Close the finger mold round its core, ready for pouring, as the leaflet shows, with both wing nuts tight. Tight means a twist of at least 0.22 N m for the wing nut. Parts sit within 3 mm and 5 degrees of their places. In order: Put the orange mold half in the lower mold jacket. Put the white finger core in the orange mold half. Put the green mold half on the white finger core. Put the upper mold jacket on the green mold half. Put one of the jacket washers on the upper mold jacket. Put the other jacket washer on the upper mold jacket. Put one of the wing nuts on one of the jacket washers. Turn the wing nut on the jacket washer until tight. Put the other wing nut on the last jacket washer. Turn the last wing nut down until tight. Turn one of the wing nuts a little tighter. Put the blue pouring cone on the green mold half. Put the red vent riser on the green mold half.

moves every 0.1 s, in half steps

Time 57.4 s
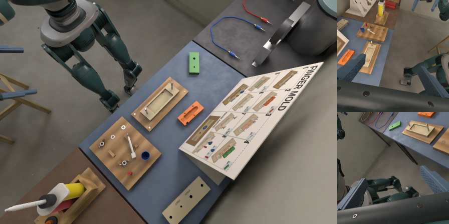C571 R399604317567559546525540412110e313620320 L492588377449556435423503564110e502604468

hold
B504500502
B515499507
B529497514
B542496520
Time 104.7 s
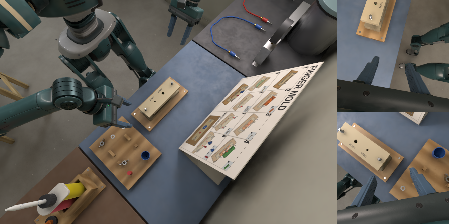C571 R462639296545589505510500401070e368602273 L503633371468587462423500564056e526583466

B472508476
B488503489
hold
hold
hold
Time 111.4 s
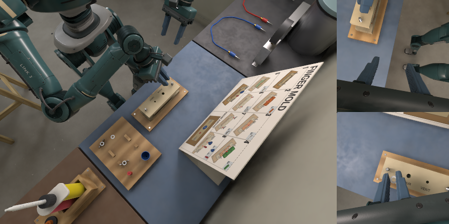C571 R497643330544589491480500402014e414623297 L499633371467587463425500567056e524583466

R521512521
R510506509500498500500
hold
hold
hold
R502502499
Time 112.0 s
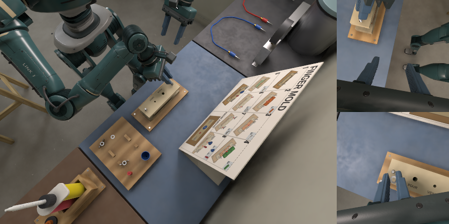C571 R499644332544589491481500402014e417624299 L499633371467587463425500567056e524583466

R507502498
R511502497
R511502497
R511504497
R511504499
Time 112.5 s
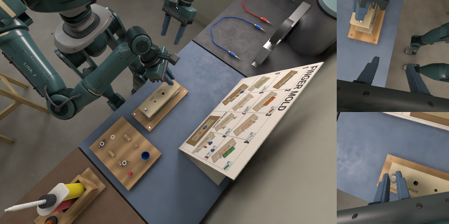C571 R502645331544589491481500402014e418623299 L499633371467587463425500566056e524583466

R509506498
R507506498
R504506499
R502504499
R502502501
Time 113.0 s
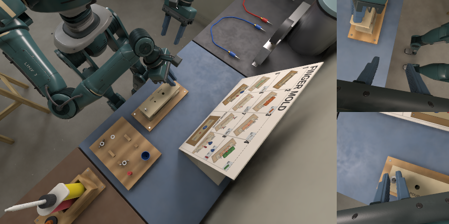C571 R504646331544589491481500402014e419623300 L499633371467587463425500566056e524583466

hold
R498500501
hold
R498502499
R499502498
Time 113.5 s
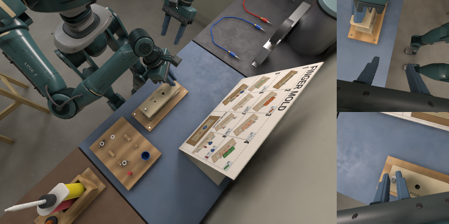C571 R503647331544589491481500402014e418624300 L499633371467587463425500567056e524583466

hold
R501502498
R502504501
R502508501
R500510500
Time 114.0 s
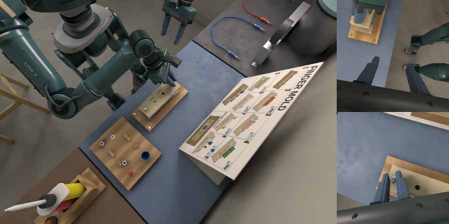C571 R503648331544589491481500402014e418624300 L499633371467587463425500566056e524583466

R500510500
R500510500
R500508500
R500504500
hold
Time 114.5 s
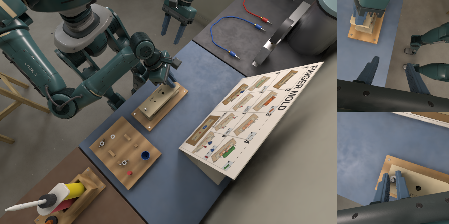C571 R503650331544589491481500402014e417625300 L499633371467587463425500566056e524583466

hold
R500500500500500500512
hold
hold
hold
hold
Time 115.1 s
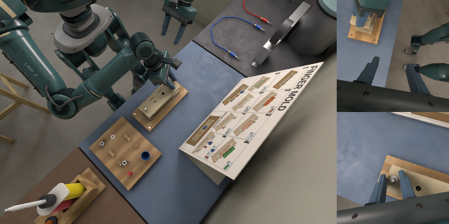C571 R503650331544589491481500402026e417625300 L499633371467587463425500566056e524583466

R498488499500502500500
R495470496500504500500
R477464479500512500500
R452470455500524500500e469478462
R433482437500532500500e448474450
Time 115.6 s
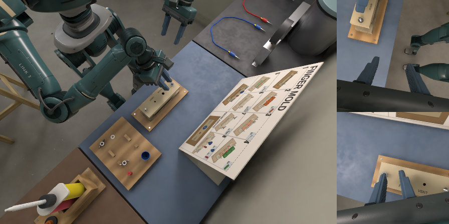C571 R496643324543589486468500405026e415622296 L499633371467587463425500567056e524583467

R425490429499534502500e436472446
R421498427499536502500e429480457
R421502427500536500500
R421508427500536500500
R419512427499538502500
